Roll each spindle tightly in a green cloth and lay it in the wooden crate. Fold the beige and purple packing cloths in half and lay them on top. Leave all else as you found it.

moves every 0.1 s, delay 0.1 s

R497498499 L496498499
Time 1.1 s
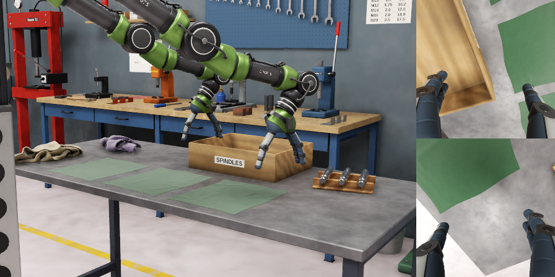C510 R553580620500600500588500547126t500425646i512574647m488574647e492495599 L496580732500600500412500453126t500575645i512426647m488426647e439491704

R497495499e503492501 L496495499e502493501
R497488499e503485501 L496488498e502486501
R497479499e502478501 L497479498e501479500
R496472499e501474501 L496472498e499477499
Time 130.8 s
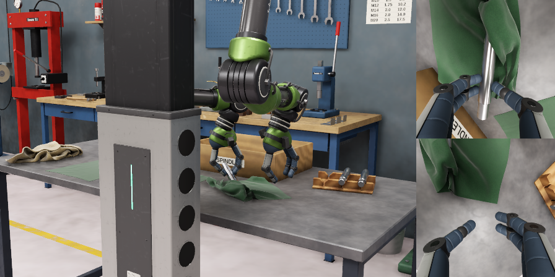C510 R556592625517596522583474550034t500474645i512525647m488525647e521518546 L519600672520598505405521477016t500518644i512485646m488483646e446524643

hold
hold
L500500499499501500500
L501502500499502501500
L504505501499504501500
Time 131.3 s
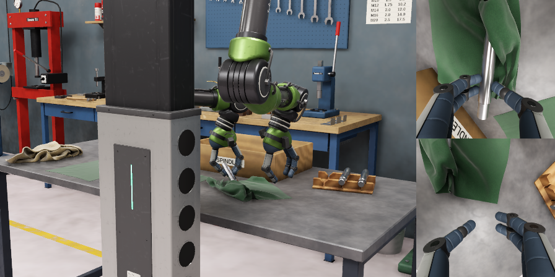C510 R556592625517596522583474550034t500474645i512525647m488525647e521518546 L519600672520598505405521477016t500518644i512485646m488483646e446524643

L505507503500506502500
L506509503500507503500
L507510504500507503500
L506511503500506503500
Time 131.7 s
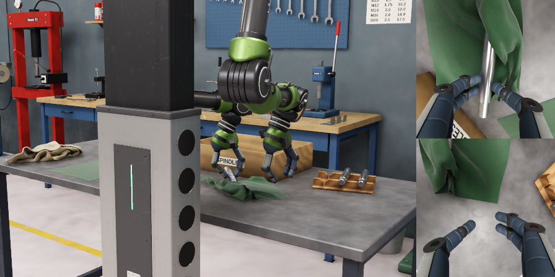C510 R556592625517596522583474550034t500474645i512525647m488525647e521518546 L521603673518598503403519482016t500518644i512485646m488483646e449525644

L504512502500505503500
L502510501500503503500
L500508500
hold
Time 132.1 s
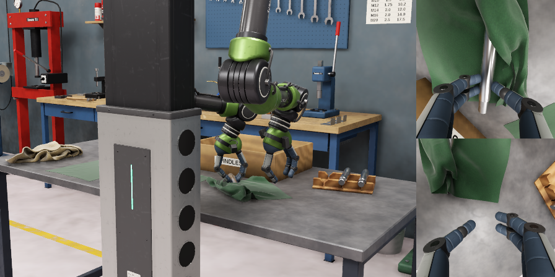C510 R556592625517596522583474550034t500474645i512525647m488525647e521518546 L522607674515599502402515488015t500517643i512485646m488484646e454524646

hold
hold
hold
L499503499t500486495i500512496m500511496
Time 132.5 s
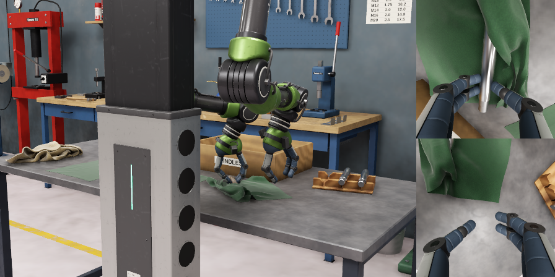C510 R555592625517596522583474550034t500474645i512525647m488525647e521518546 L523607674514599502402514488015t500517643i512485646m488484646e455524646

Lt500500501i500501500m500501500
Lt500501500i500499500m500499500
Lt500503500i500498500m500498500
Lt500503500i500497500m500497500
Lt500502500
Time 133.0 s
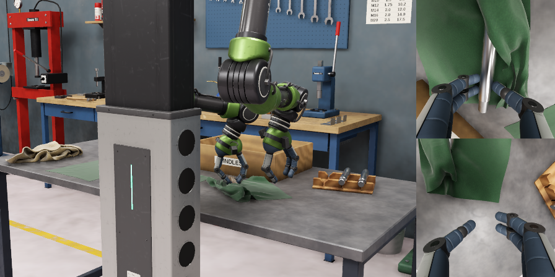C510 R555592625517596522583474550034t500474645i512525647m488525647e521518546 L522608674514599502402514488020t500520644i512482646m488482646e455524646

L500500500i500498500m500498500
hold
Li500499500m500498500
Li500497500m500498500
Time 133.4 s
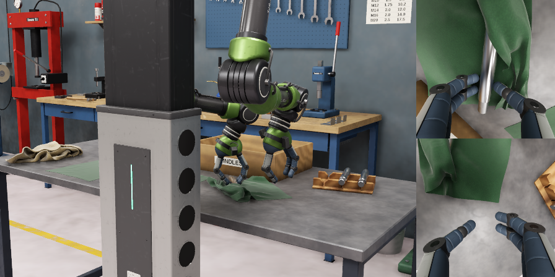C510 R556592625517596522583474550034t500474645i512525647m488525647e521518546 L523608674514599502402514488025t500522644i512480646m488479646e455524646

Lm500498500
Lt500501501
Lt500502501m500499500
Li500499500m500499500
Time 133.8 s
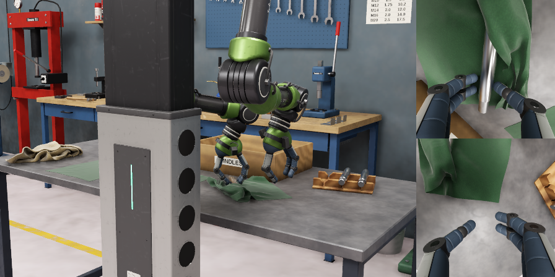C510 R556592625517596522583474550034t500474645i512525647m488525647e521518546 L523608674514599502402514488028t500523645i512477646m488477646e455524646

hold
Lt500502500
L500498499
L500496497
L501494495
L501493493
L502493491
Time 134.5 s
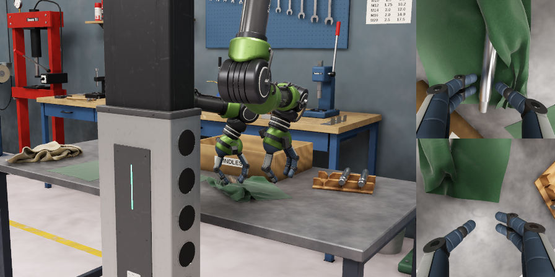C510 R556592625517596522583474550034t500474645i512525647m488525647e521518546 L523607674514599502402514488031t500525645i512477646m488477646e455524646

L503495489
L504497487
L504499487
L502503490
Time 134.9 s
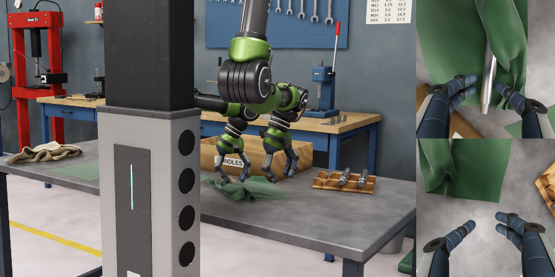C510 R556592625517596522583474550034t500474645i512525647m488525647e521518546 L524606670514599502402514488031t500525645i512477646m488477646e454524646

L499506493
L498508496
L497507498
hold
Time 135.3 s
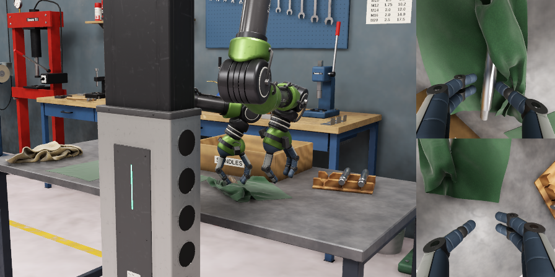C510 R556592625517596522583474550034t500474645i512525647m488525647e521518546 L524607668514599502402514488032t500526645i512477646m488477646e454524645

hold
hold
hold
Lt500496500i500504500m500504500
hold
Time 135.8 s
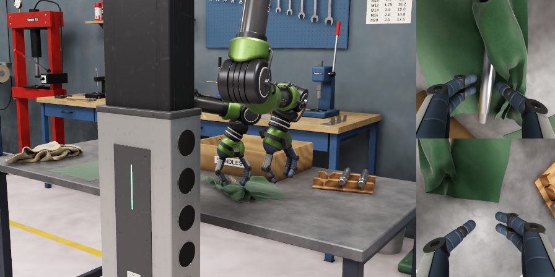C510 R556592625517596522583474550034t500474645i512525647m488525647e521518546 L524608668514599502402514488031t500525645i512477646m488477646e454524645

L499500499i500504500m500504500
Lt500501500i500504500m500504500
L499500499i500504500m500504500
Li500504500m500504500
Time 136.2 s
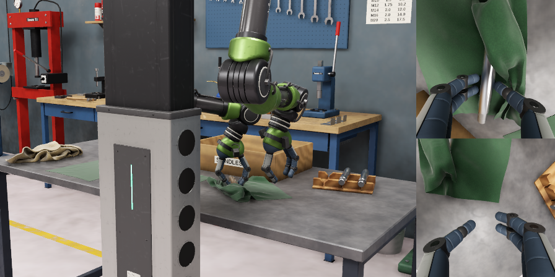C510 R555592625517596522583474550034t500474645i512525647m488525647e521518546 L524608667514599502402514488025t500523645i512481646m488481646e454524645

Li500504500m500505500
Lt500498500i500502500m500502500
Lt500487496i500509497m500509497
Lt500476491i500517493m500517493
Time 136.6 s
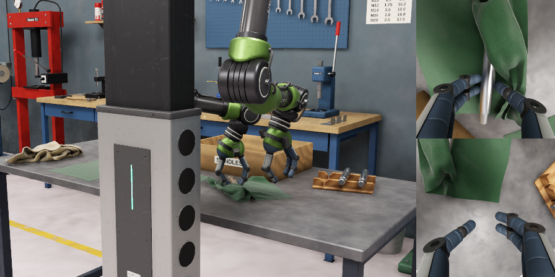C510 R556592625517596522583474550034t500474645i512525647m488525647e521518546 L524608667514599502402514488022t500524645i512484647m488484647e454524645

Lt500470485i500523489m500523489
L499499500
Lt500472486i500523489m500523489
hold
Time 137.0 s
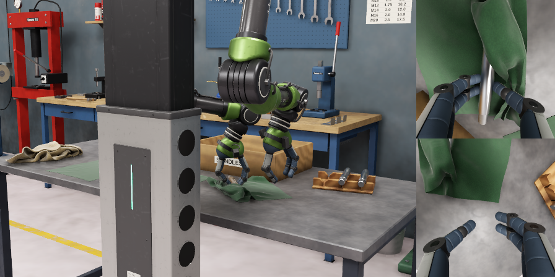C510 R556592625517596522583474550034t500474645i512525647m488525647e521518546 L523608667514599502402514488017t500520644i512485646m488485646e454524645

hold
hold
L499498500
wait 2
L501495500
L502492501500500499500
L504486502500500497500
L505482503500499496500
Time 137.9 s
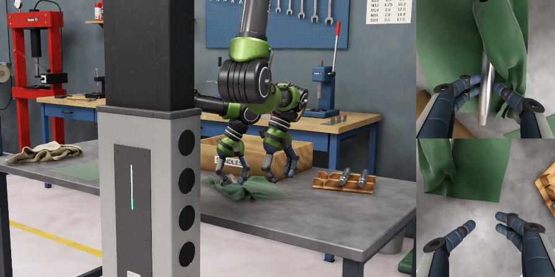C510 R556592625517596522583474550034t500474645i512525647m488525647e521518546 L524607668515599502402515488017t500520644i512485646m488485646e454524645

L504478506500495495500
L503478509501492495500
L502479512501489495500
L501482513501488496500
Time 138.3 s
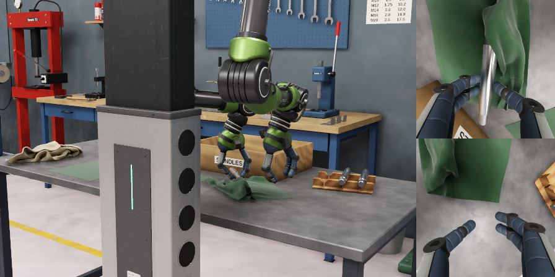C510 R556592625517596522583474550034t500474645i512525647m488525647e521518546 L526601670520598503403520483017t500520644i512485646m488485646e452524645

L501485512501490496500
L500488508501492497500
L500492505
hold
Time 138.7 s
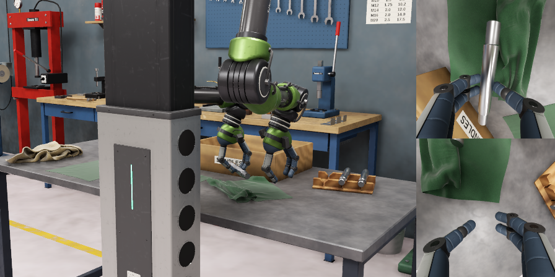C510 R556592625517596522583474550034t500474645i512525647m488525647e521518546 L526597674523597507407524473017t500520644i512485646m488485646e450525644

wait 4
L499499499
hold
hold
hold
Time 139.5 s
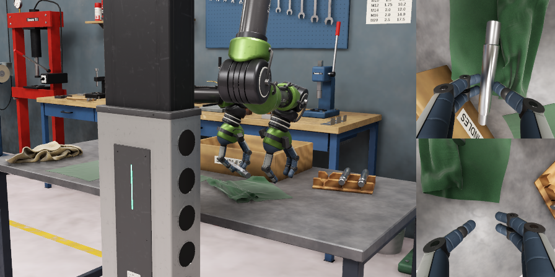C510 R556592625517596522583474550034t500474645i512525647m488525647e521518546 L526597674523597507407524472017t500520644i512485646m488485646e450525644

hold
B500506500
B499516500
B497528500
B496539500
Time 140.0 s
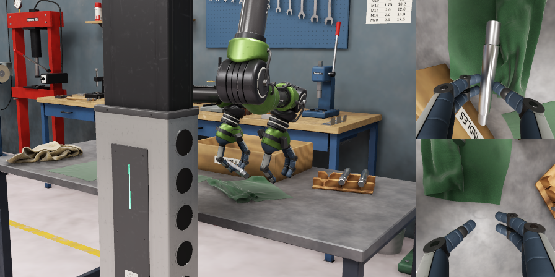C510 R553592627516596523583474549034t500474645i512525647m488525647e519518548 L524597676523597508407524472017t500520644i512485646m488485646e448525646

B495549500
L496498501 B495557500
B494562500
B494566500
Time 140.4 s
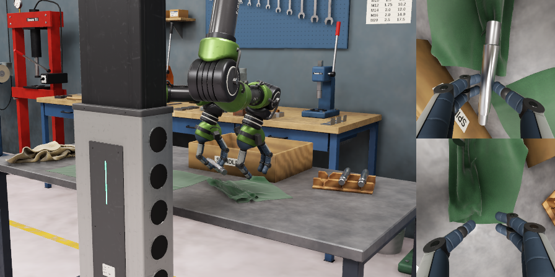C510 R535592638517596522583474550034t500474645i512525647m488525647e504518557 L505597687523597507407524472017t500520644i512485646m488485646e432525655

B494567499
B494567499
L499498499 B494564500
B494559500
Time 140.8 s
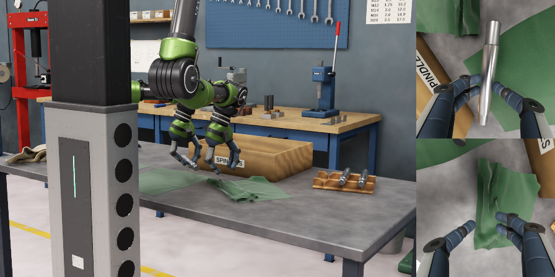C510 R514592651517596522583474549034t500474645i512525647m488525647e480518572 L485597700523597507407524472017t500520644i512485646m488485646e409525670

B495552500
B496544500
B497534500
B498522500
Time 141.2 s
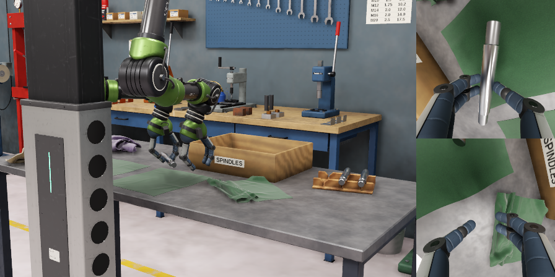C510 R493591664517596522583474550034t500474645i512525647m488525647e461518584 L464597713524597507407525472017t500520644i512485646m488485646e390525682

B499511500
hold
hold
hold
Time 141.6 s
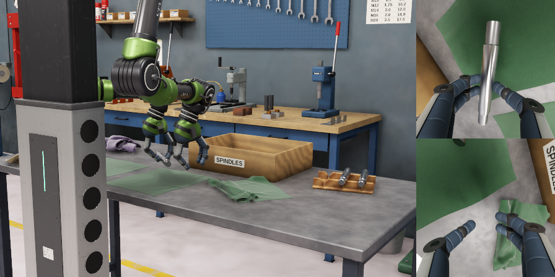C510 R490592666517596522583474549034t500474645i512525647m488525647e455518587 L461597715523597507407525472017t500520644i512485646m488485646e385525685

hold
hold
hold
hold
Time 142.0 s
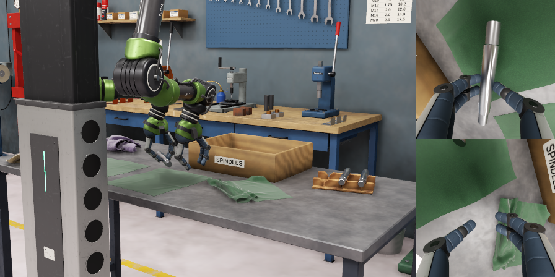C510 R490592666517596522583474549034t500474645i512525647m488525647e456518587 L461597715523597507407524472017t500520644i512485646m488485646e385525685

hold
hold
R499500496499499500500t500502500i500498500m500498500 L498498494500498500500
R497501493498497500500t500503499i500497499 L495498489500495500500
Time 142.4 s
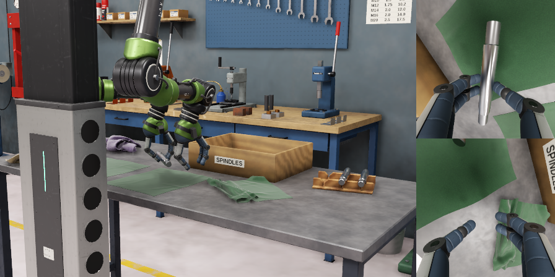C510 R490592666517596522583474549034t500474645i512525647m488525647e456518587 L461597715523597507407524472017t500520644i512485646m488485646e385525685

R495501488497495500500t500510497i500491498m500492498 L491499481499491501500
R493502484496493500500t500503499i500497499m500497499 L488499475499487501500
R492502480495492500500t500509498i500493498m500492498 L486500469499484501500
R491503477495491501500t500496502i500504501m500503501 L485500465499482501500
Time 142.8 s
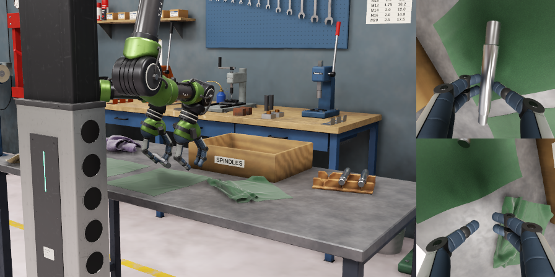C510 R489592662516597520580476555022t500480643i512519645m488520645e455517586 L459597709521597509410523463017t500520644i512485646m488485646e382524684

R491503476494490501500 L485500463499482501500
R490503475494490501500 L484500463499481502500
R490504475494490500500i500502501 L485501462498481502500
R489505473494490501500 L485503461498481502500
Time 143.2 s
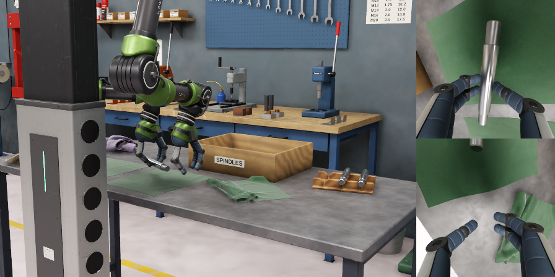C510 R486593655513598515574480565028t500477645i512523646m488522646e454516583 L454598697518598513420522445017t500520644i512485646m488485646e376524683

R489506471494490502500 L486505460497482502500
R488506469495490503500 L486507459496483503500
R488506470496490503500 L488510463495485504500
R490505475496492503500 L490513469495487504500
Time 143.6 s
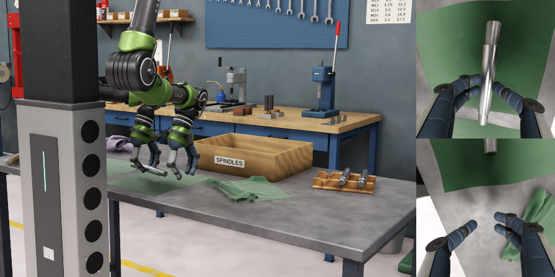C510 R482595645509599511566486574029t500476645i512523647m488522646e453514579 L449600684512598513432518429017t500520644i512485646m488485646e371524683

R493503484 L493515480495492504500
R497502492498497501500 L497516490496496503500
L499511497
hold
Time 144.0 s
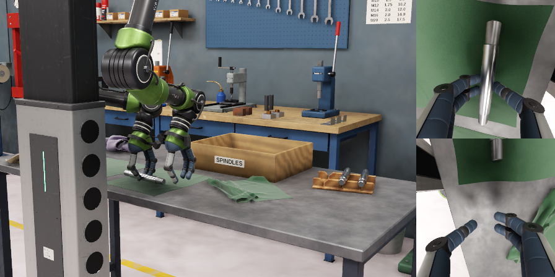C510 R480596640507599508562489578029t500476645i512523647m488522646e451512576 L447606678507599510438512422017t500520644i512485646m488485646e371524684

L500500500499500500500
R499499500
hold
hold
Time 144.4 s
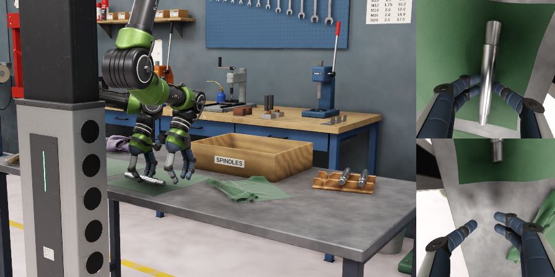C510 R480597640506599508561490578029t500476645i512523647m488522646e451512576 L447607678506599509438511422017t500520644i512485646m488485646e372524684

L501500500
L502502500
L503504500
L501503500
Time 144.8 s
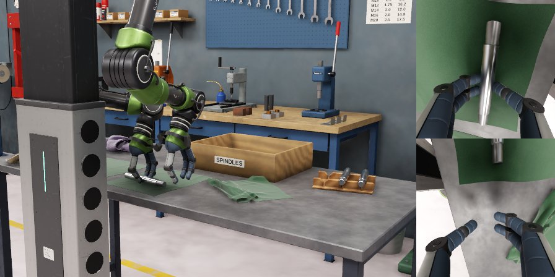C510 R480596640507599508561490578029t500476645i512523647m488522646e451512576 L448607678506599509438511422017t500520644i512485646m488485646e373524684

L500502500
hold
hold
hold
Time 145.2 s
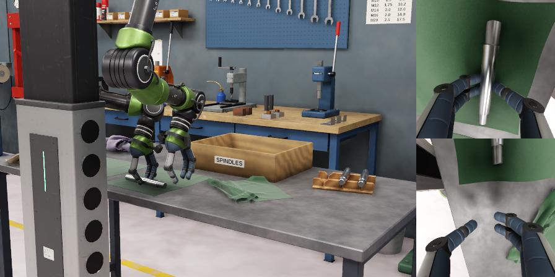C510 R480596640506599508561490578029t500476645i512523647m488522646e451512576 L448608678506599508438511422017t500520644i512485646m488485646e374524684

L500500499t500486494i500512495m500512495
Lt500500499i500501500m500501500
Lt500501500i500499500m500499500
Lt500502500i500497500m500497500
L499500500t500502500i500496500m500496500
Lt500502500
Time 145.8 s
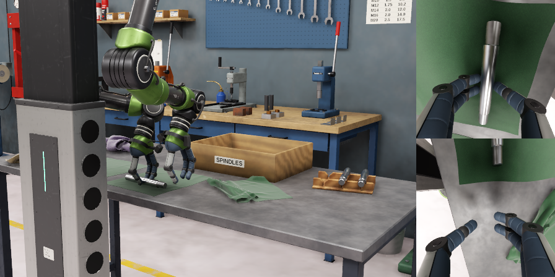C510 R480596640507599508561490578029t500476645i512523647m488522646e451512576 L448608678506599509438511422021t500522644i512483647m488483647e374524684

Lt500501500
Lt500500501i500496500m500496500
Lt500500501i500496500m500496500
Lt500501501
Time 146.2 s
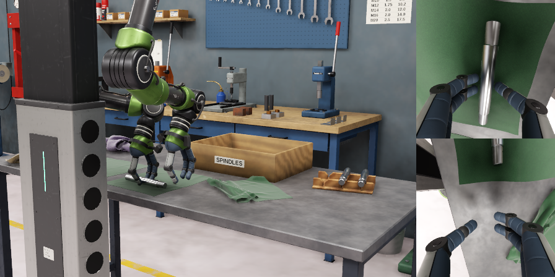C510 R480596640507599508561490578029t500476645i512523647m488522646e451512576 L448608678506599508438511422026t500524644i512480647m488480647e374524684

hold
hold
R497500501 L500494500i500501500m500501500
R494501503 L499489500t500500501
R489502506499500501500 L496481500
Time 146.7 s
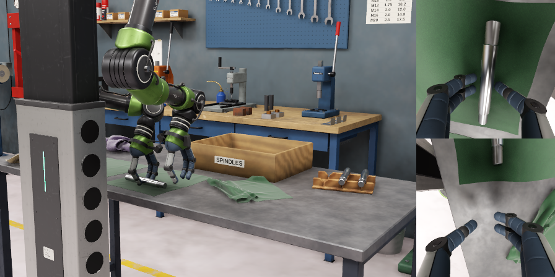C510 R480596640507599508561490578029t500476645i512523647m488522646e452512576 L448608678506599508438511422030t500524645i512476647m488476647e374524684

R485503509 L491478501
R481504512 L481481503499500501500
R478505513499500501500 L472488505
R477506514 L464494506498500501500
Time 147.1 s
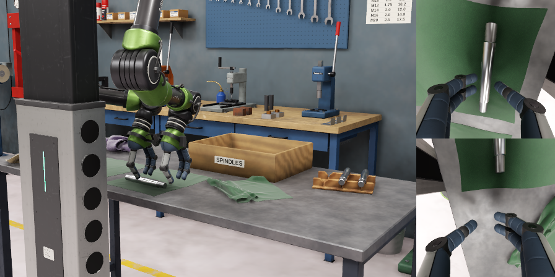C510 R476597642506600507561491578029t500476645i512523647m488522646e458513575 L446602678506599508438510422029t500524646i512477646m488477647e370523684

R476506513499500501500 L461497506499500501500
R476507513499500501500 L460500506498500501500
R476509513499500502500 L461503506498500502500
R477512513498500502500 L465509505498500502500
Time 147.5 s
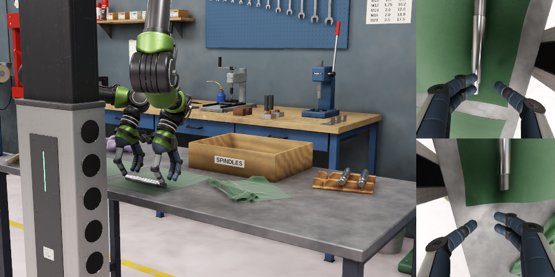C510 R469599647505600506562492578029t500476645i512523647m488522646e468515576 L434600680505600506438508422029t500524646i512477646m488477647e359521682

R478515513498500503500 L470513504498500502500
R481515511498500502500 L477514503498500502500
R486513509498500502500 L483512503498500502500
R491508505 L490508502
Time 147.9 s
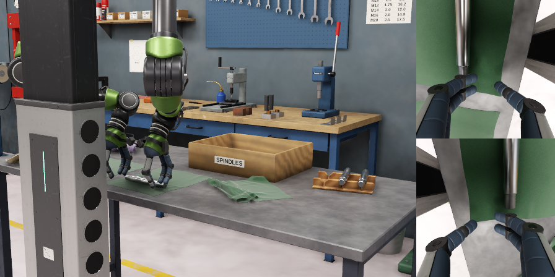C510 R462603650504600504562495579029t500476645i512523647m488522646e474517582 L424603681503600504438505422029t500524646i512477646m488477647e353519679

hold
hold
hold
hold
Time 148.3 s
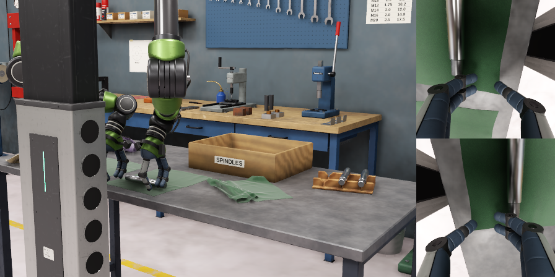C510 R459606652502600502562497579029t500476645i512523647m488522646e475518584 L421606682502600503438503422029t500524646i512477646m488477647e352519678

hold
hold
L501500501
hold
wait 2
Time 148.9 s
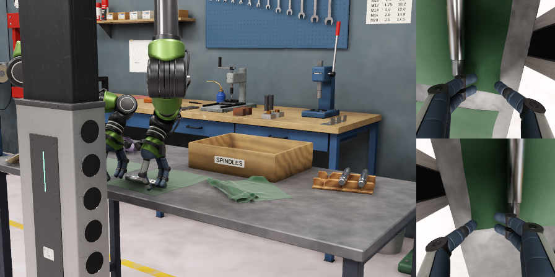C510 R459606652502600502562497579029t500476645i512523647m488522646e475518584 L421606682502600503438503422029t500524646i512477646m488477647e352519678

hold
R500504500 L499503500
R499508500 L499507500
R499510500 L499509501
R499509501 L500509500
R500506501 L500506500
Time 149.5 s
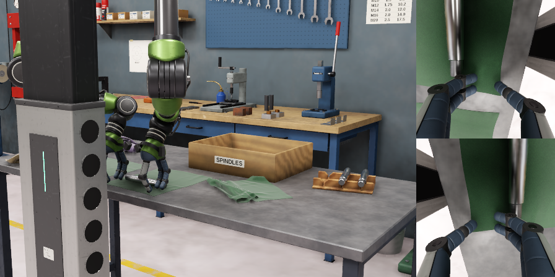C510 R459608652502600502562497579029t500476645i512523647m488522646e475519585 L421608682502600503438503422029t500524646i512477646m488477647e353519678

R500504500 L500504500
hold
Rt500499501
hold
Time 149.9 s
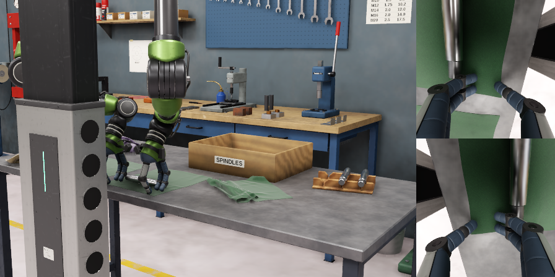C510 R459609652502600502562497579028t500477645i512523647m488522646e475519586 L421609682502600502438503422029t500524646i512477646m488477647e353519678

Rt500498501
Lt500501500
Rt500497501
R501502501t500503501i500495500m500496500 Lt500495500i500505500m500505500
R502502502 L500502501t500496500
R502502503501501500500t500504500i500494500m500495500 L501502502t500496500i500505500m500505500
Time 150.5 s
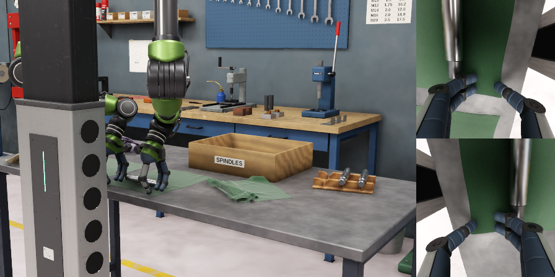C510 R459609652502600502562497579026t500478645i512521647m488521646e474519586 L421609682502600502438503422025t500522645i512479647m488479647e354519678

R503503503t500505500i500494500m500495500 L502502503t500496501i500505500m500505500
R503502503t500504500i500494500m500496500 L502502504i500505500m500505500
R503502503t500504500i500494499m500495500 L502501504t500497501i500505500m500505500
R503502503t500503501i500494500m500495500 L502502504t500496500i500505500m500505500
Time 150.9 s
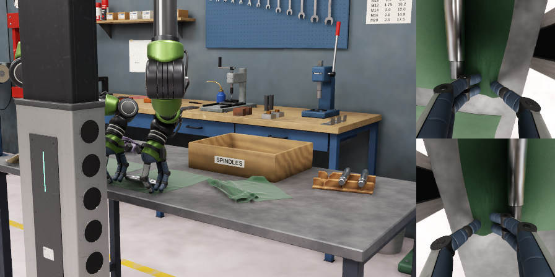C510 R459609653501600503562497578014t500484645i512514647m488516646e474519586 L422609683502600502438503422014t500517645i512485647m488485647e354519678

R503502503t500503501i500495500 L503502504t500496500i500505500m500505500
R503502503t500503501i500495500m500495500 L503502504t500496500i500505500m500505500
R503502503t500504501i500495500m500495500 L503502504t500496501i500505500m500505500
R503502503t500504500i500495500m500495500 Lt500497501i500505500m500505500
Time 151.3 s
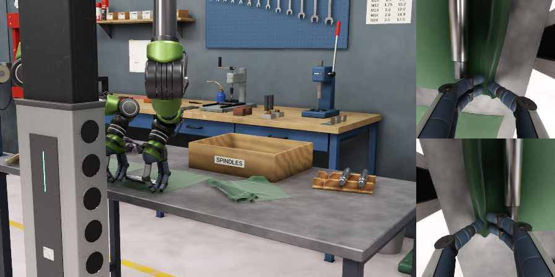C510 R460609654501600503562497578005t500488645i512509647m488511646e473519587 L422609684502600502438503422004t500512645i512490647m488490647e355520677

Rt500504500i500495500m500495500 L501501502t500497501i500505500m500505500
Rt500504500i500494500m500495500 Lt500496500i500505500m500505500
Ri500494500m500495500 Lt500495500i500505500m500505500
Rt500499500m500495500 Lt500495500i500505500m500505500
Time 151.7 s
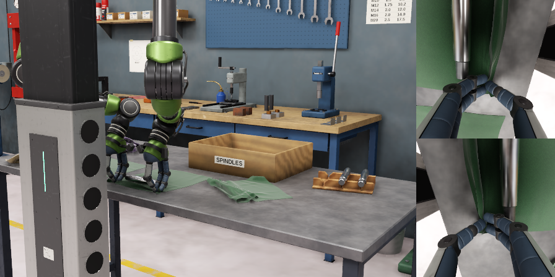C510 R461609655501600503562497578000t500492646i512505647m488506647e473519588 L423609685502600502438503422000t500508646i512495647m488495647e356520677

Rt500506497i500494497m500495497 Lt500494497i500506497m500506497
Rt500519491i500485492m500486493 Lt500481490i500516492m500516492
Rt500529483i500478487m500479488 Lt500471481i500524486m500524486
Rt500531480i500476485m500477486 Lt500469480i500526485m500526485
Rt500529481 Lt500472481
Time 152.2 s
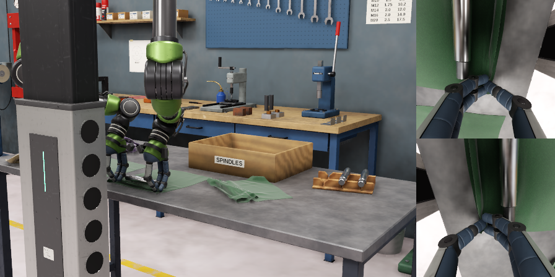C510 R461609655501600503562497578000t500492645i512502647m488503646e473519588 L423609685502600502438503422000t500506645i512497647m488497647e356520677

Ri500476486 Lm500523486
R500501499m500478487 L499501500
R501498500 L500498501t500475483
R502495500 L500495502
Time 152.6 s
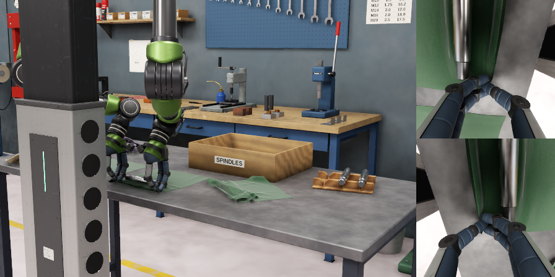C510 R461609655501600503562497578000t500493645i512502646m488503646e473519588 L423609685502600503438503422000t500502643i512497647m488501645e356520677

R503491502 L501491503
R502491502 L501491502
L501494501
hold
